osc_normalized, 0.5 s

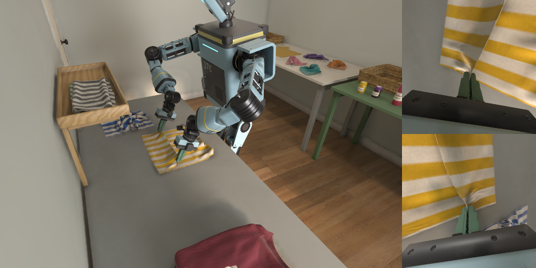R 408 -39 840, 45 1 -89, 89 1 45, 2. L 411 272 842, 45 -1 -89, -89 0 -45, 2. Base. Camera 715 1145 1611, -36 -75 -56, -90 44 0

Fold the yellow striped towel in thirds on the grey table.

[-0.020, -0.001, -0.006, 0.006, -0.001, 0.000, 1.00, -0.022, 0.000, -0.009, 0.000, 0.000, 0.000, 0.97, 0.000, 0.000, 0.000]
